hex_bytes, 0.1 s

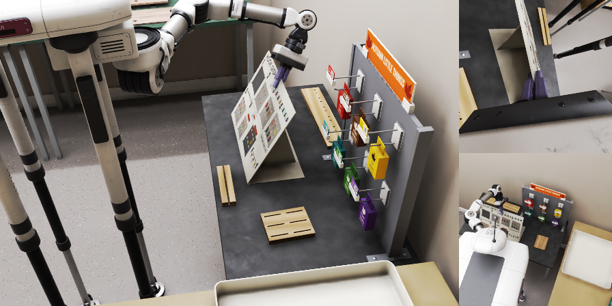R 123 804 1370, -42 81 -41, -86 -50 -11, 3. Base. Camera 1769, -3 62 78, 100 5 0

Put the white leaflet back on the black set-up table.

800800800800800800A39800800800
